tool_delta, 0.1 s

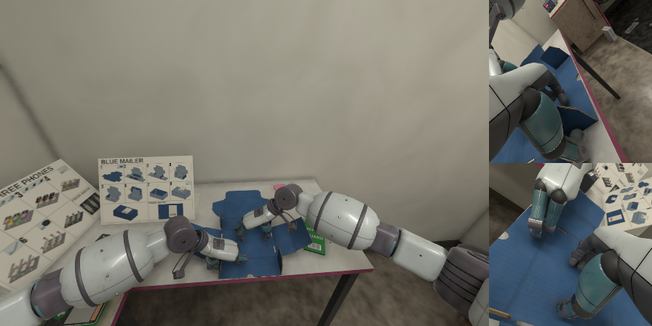R 39 652 496, -1 100 9, -100 -1 3, 70, tips 21 15 153, 29 105 155, 6 105 154. L -60 667 395, 6 98 20, -99 8 -9, 36, tips 29 -19 137, 24 -95 139, 8 -54 92. Base. Head -1 31. Camera 675, 0 51 86, 100 0 0

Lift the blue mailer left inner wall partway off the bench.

R502498527503501499501t502503500i501506501m500500500 L505497507502500500485t486493500i500500500m500501500 B500500500
